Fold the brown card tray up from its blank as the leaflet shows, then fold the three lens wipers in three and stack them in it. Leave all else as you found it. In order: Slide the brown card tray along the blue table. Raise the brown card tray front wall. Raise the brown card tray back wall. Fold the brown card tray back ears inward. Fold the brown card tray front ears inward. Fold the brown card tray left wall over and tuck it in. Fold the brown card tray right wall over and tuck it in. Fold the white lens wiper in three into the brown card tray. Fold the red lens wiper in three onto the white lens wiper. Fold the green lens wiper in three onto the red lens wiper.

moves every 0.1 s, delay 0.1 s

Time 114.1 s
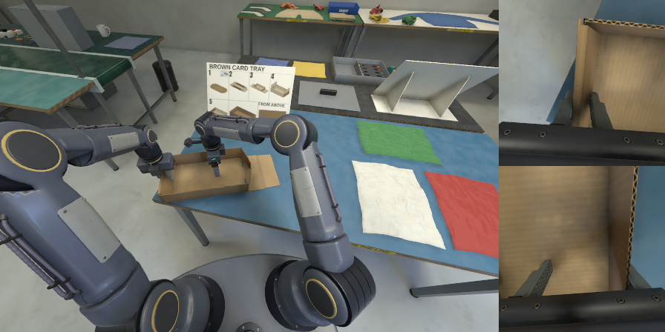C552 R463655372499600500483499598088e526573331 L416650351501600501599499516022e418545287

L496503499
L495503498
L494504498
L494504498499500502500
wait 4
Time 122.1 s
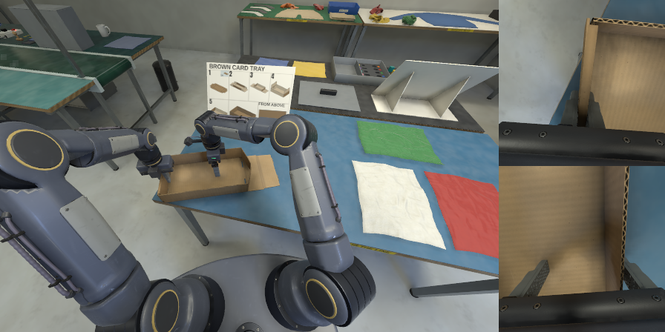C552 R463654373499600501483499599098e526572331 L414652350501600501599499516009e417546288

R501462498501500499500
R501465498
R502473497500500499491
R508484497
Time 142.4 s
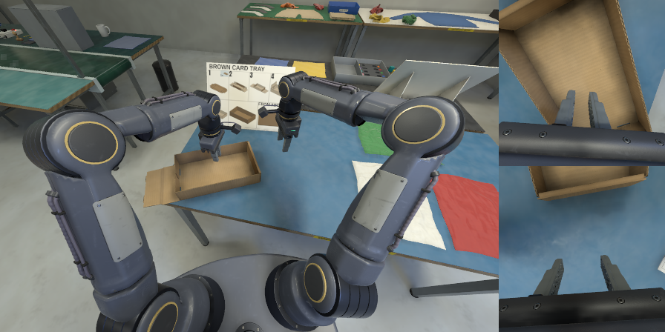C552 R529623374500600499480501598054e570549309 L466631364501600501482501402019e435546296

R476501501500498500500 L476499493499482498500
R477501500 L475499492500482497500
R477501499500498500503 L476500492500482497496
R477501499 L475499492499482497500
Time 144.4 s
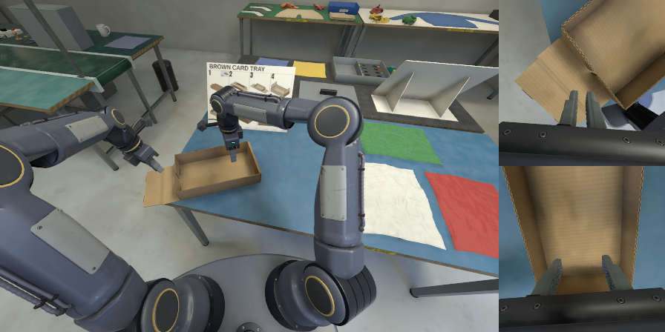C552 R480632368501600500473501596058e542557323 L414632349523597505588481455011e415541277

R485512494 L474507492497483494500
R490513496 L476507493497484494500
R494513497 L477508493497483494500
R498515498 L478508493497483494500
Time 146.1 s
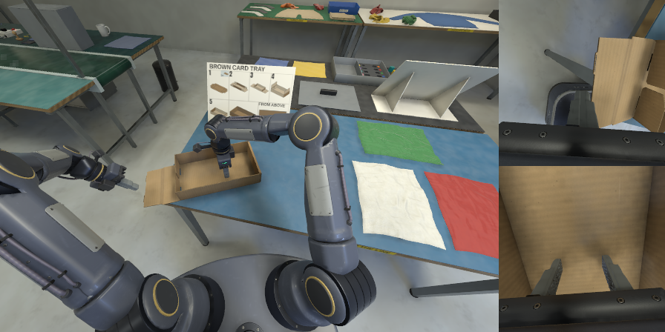C552 R473654365500600500473500596058e536566328 L387652342545588513585453523000e400554284

R502500499 L502498500
R503500500 L503498500
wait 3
R501500499
R501503499
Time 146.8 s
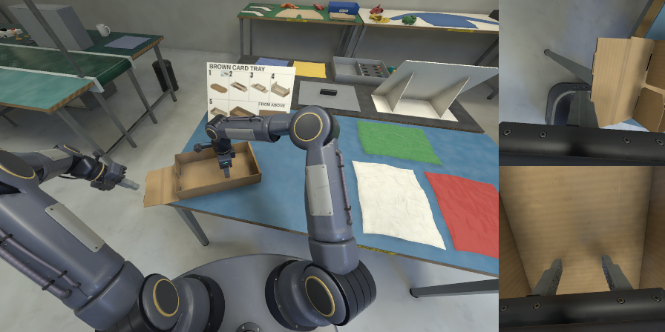C552 R473654366500600500473500596058e536566329 L388652342545588513585453523000e400554284

R501506499
R501507499
R501508499500500500503
R501509499500500500503
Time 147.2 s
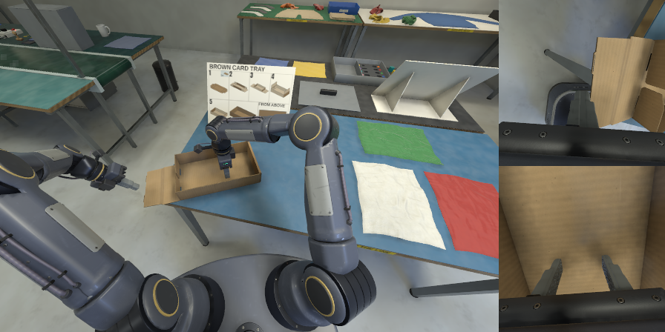C552 R473655366500600500473500596058e536566329 L388652342545588513585453523000e400554284

R501508499500500500503
R501508499500500500503
R501507499500500500503
R501507499500500500503
R501507499500500500503
R501507499500500500503
hold
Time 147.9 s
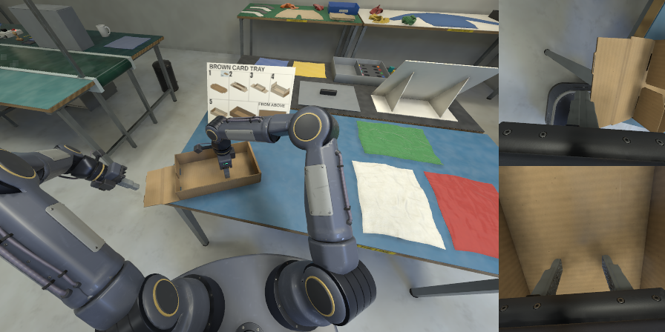C552 R473655366500600500473500596058e536566329 L388652343545588513585453523000e400554285

hold
hold
L506506500500499500500
L511513501499499500500
L513517502
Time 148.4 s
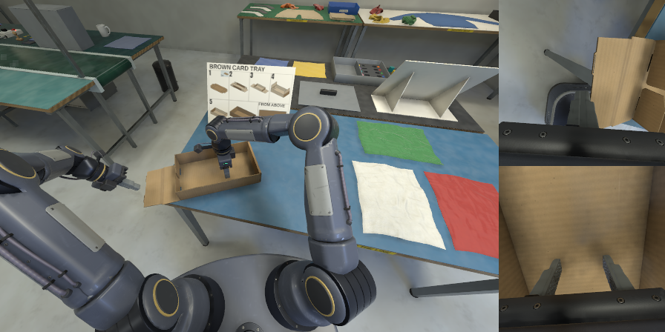C552 R473655366500600500473500596060e536566329 L389654343545588513585453524000e400554285

L510516502
L508513501
L506508501
L505502501
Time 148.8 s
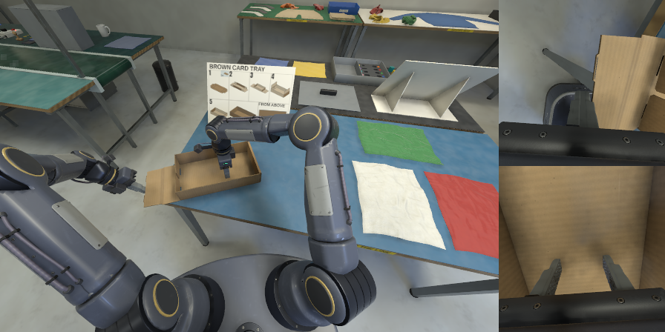C552 R473655366500600500473500596060e536566329 L392660343545588513585453524000e400556287

L505498501
L504492500
L502487499
L503482500
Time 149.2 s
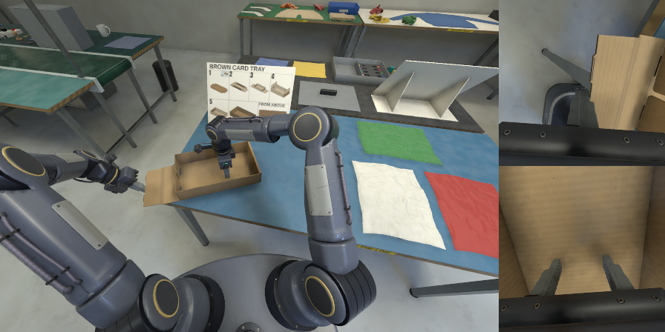C552 R473655366500600500473500596060e536566329 L394659344545588513585453524000e401556287

L504479500
L505478500
L506477501
L508477501
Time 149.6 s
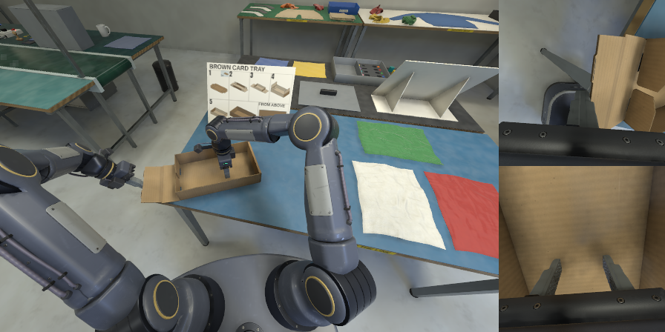C552 R473655366500600500473500596060e536566329 L395651344545588513585453524000e403552284

L510476502
L512476502
L513477503
L515478504
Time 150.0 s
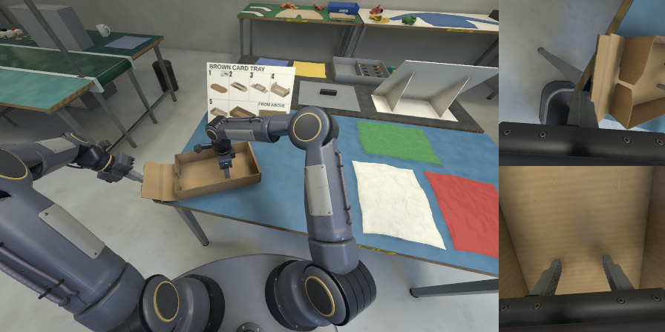C552 R473655366500600500473500596060e536566329 L399641345545588513585453524000e406548281

L516480504
L519481504
L520483505
L520485505
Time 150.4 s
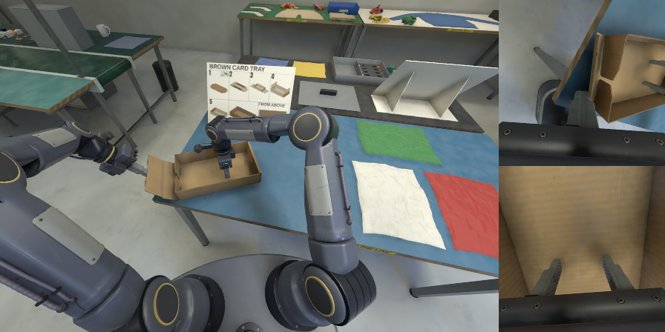C552 R473655366500600500473500596060e536566329 L405634347545588513585453524000e409545278

L520487505500500501500
L520489505500500502500
L521490505499500503500
L520492505499500503500
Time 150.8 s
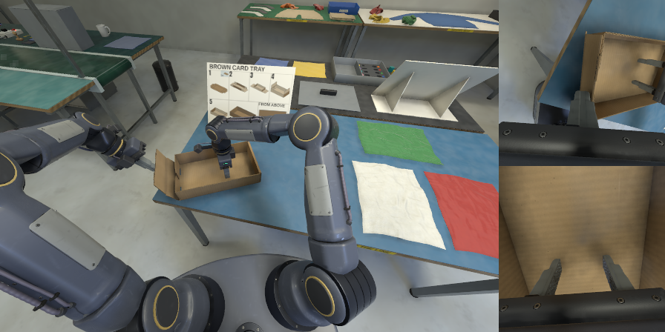C552 R473655366500600500473500596060e536566329 L413629349543589512586455524000e412542276

L519494505
L512497503500500501500
hold
hold
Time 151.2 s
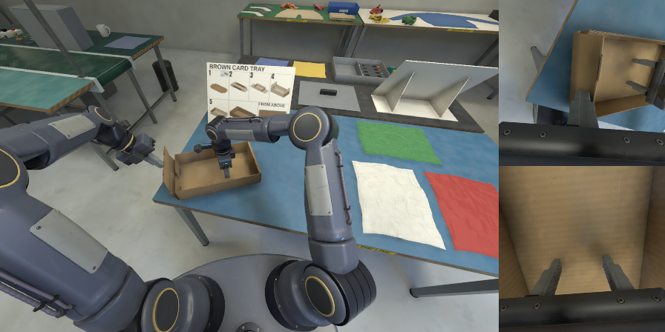C552 R473655366500600500473500596060e535566329 L419627351541591511587458525000e415541276

hold
L507498501500500501500
L514497503500500502500
L517497504500500502500
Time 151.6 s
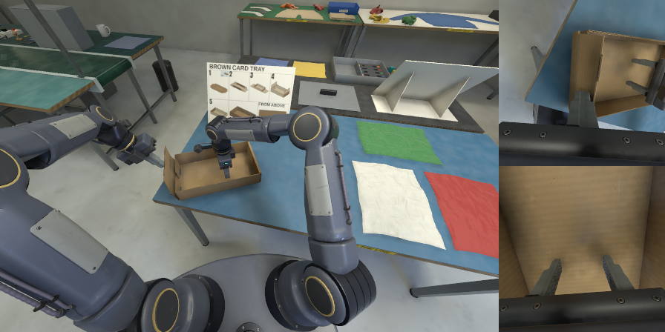C552 R473655366500600500473500596060e536566329 L421627351540591511588459525000e415541276

L514498503500500502500
L513500502499500502500
L514501502499500502500
L514503503499500502500
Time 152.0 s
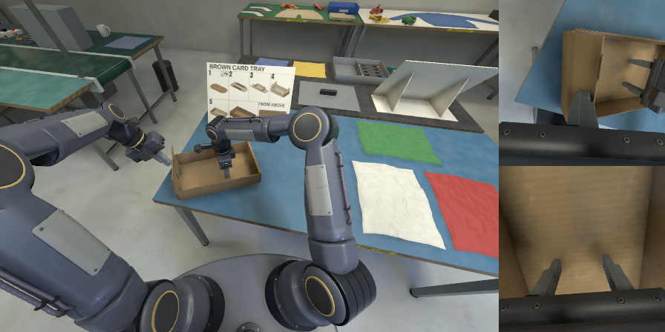C552 R473655366500600500473500596060e535566329 L426627353537592510589462525000e418540276

L513505503500500502500
L512506502500500503500
L512507502
L511510502499500501500
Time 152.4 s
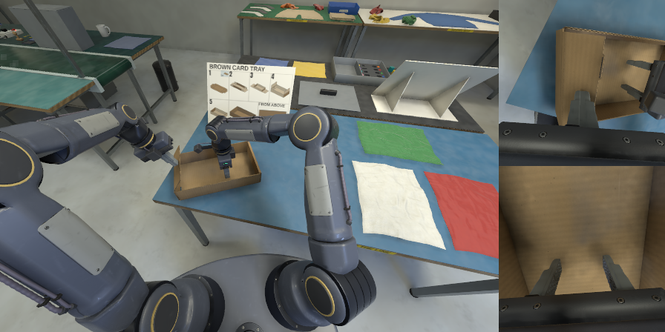C552 R473655366500600500473500596060e535566329 L431629354533594510590465526000e420540278

L510510502
L506507501
hold
hold
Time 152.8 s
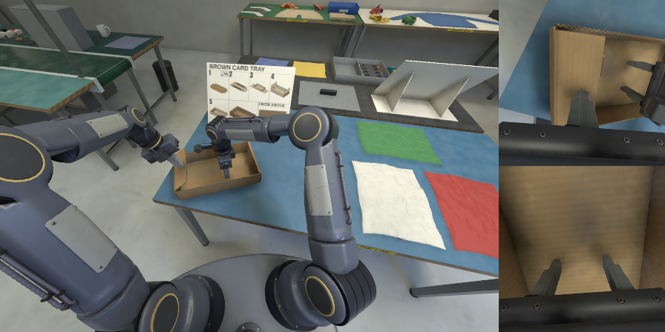C552 R473655366500600500473500596060e535566329 L434632355533594509590466526000e421541280

hold
L498502499500500500514
L495503498500500500528
L493505497
L492505497500500501540
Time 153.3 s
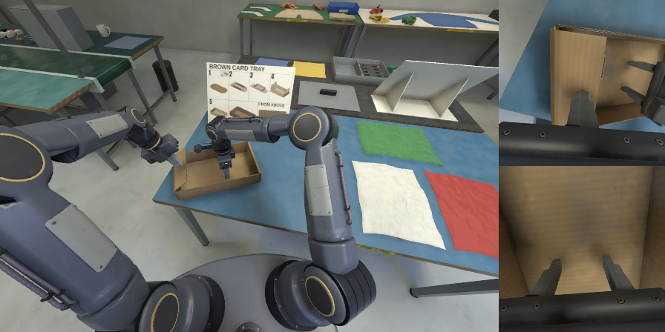C552 R473655366500600500473500596060e535566329 L433632355533594509590465526000e420541280

L492505497500500501540
L494504497500500500540
L495504498500500500526
L496504498
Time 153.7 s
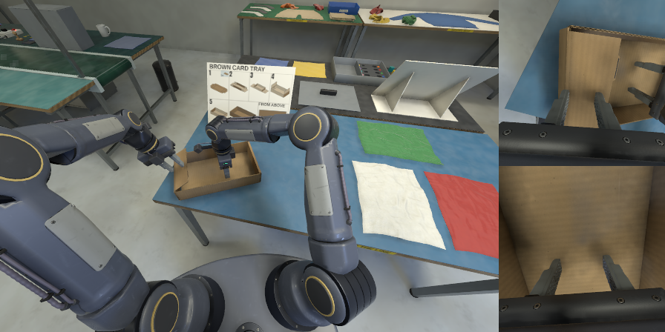C552 R473655366500600500473500596060e536566329 L430634354533594509590466526044e419541280

L498503499
L499504499
L502506500
L503508500
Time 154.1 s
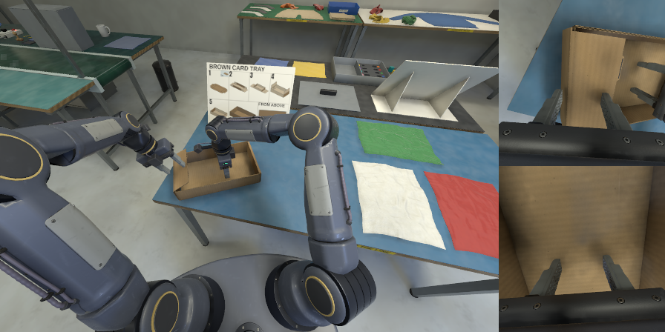C552 R473655366500600500473500596060e535566329 L429636354533594509590466525056e419542281

L503509500
L502509500499500502497
L502509500499500504500
L502509500499500506500
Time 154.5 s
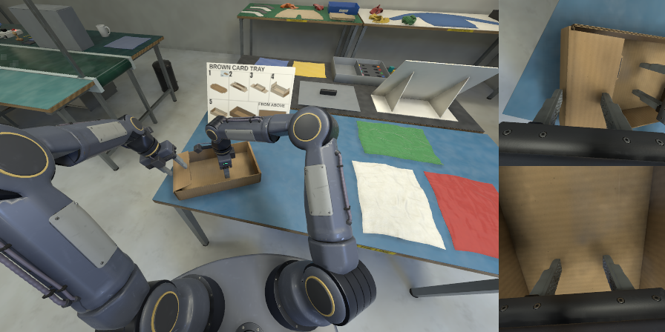C552 R473655366500600500473500596060e535566329 L430639354533594509591466525056e419542282

L501509499498500507500
L500509499497500509496
L500508499497500510500
L500508499498500510500
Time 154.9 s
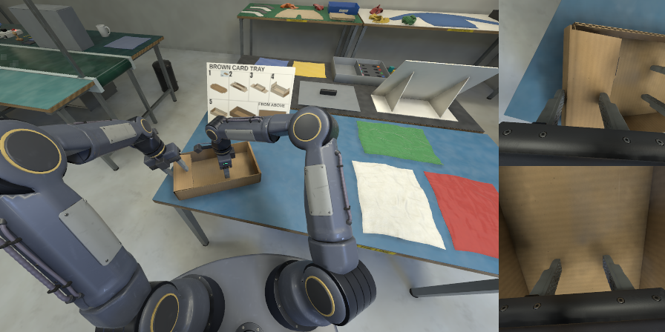C552 R473655366500600500473500596060e535566329 L430642354524597507593475526050e422542285

L499508499498500510500
L499508499497500510495
L499507499497500509500
L499507499498500508497
